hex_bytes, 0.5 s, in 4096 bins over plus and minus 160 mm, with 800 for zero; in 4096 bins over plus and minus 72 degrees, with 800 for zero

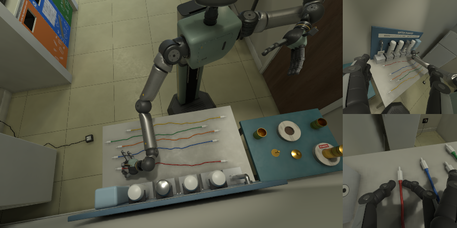R -358 1109 111, -78 63 -2, -5 -2 100, 13, tips 0 -18 144, 23 101 131, 0 13 145, -23 101 131. L 432 604 492, -56 37 -74, -83 -30 47, 126, tips 0 76 145, 23 -74 147, 0 -74 147, -23 -74 147. Base. Camera 1138, -5 92 40, 100 5 0

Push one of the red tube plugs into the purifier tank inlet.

7368148D680F804801EC78007F78208008147ED80084B8318008147ED7F77F37E1800800800000800800800800800800800800800800800800800800800
